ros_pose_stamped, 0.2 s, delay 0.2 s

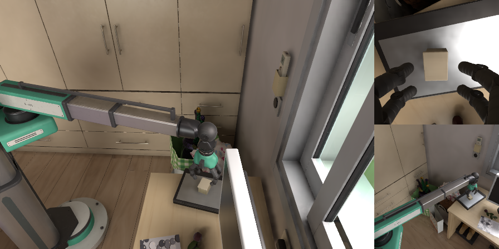R 512 -788 109, 0 0 -100, 38 -92 0, 59, tips 19 -38 147, 18 37 147, -18 37 146, -18 -37 146. Camera 12 -1264 923, 51 60 -61, 75 -66 -2
pose: {position: {x: 0.5120, y: -0.7875, z: 0.1094}, orientation: {x: 0.981, y: 0.196, z: -0.002, w: 0.000}}
gripper: {position: 0.0591}
thumb: {thumb_x: 0.0187, thumb_y: -0.0379, thumb_z: 0.1466}
index: {index_x: 0.0184, index_y: 0.0372, index_z: 0.1468}
middle: {middle_x: -0.0184, middle_y: 0.0373, middle_z: 0.1463}
ring: {ring_x: -0.0184, ring_y: -0.0375, ring_z: 0.1464}

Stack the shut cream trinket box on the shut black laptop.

pose: {position: {x: 0.5120, y: -0.7875, z: 0.1324}, orientation: {x: 0.981, y: 0.196, z: -0.002, w: 0.000}}
gripper: {position: 0.0596}
thumb: {thumb_x: 0.0187, thumb_y: -0.0374, thumb_z: 0.1466}
index: {index_x: 0.0184, index_y: 0.0376, index_z: 0.1468}
middle: {middle_x: -0.0184, middle_y: 0.0376, middle_z: 0.1463}
ring: {ring_x: -0.0184, ring_y: -0.0372, ring_z: 0.1464}
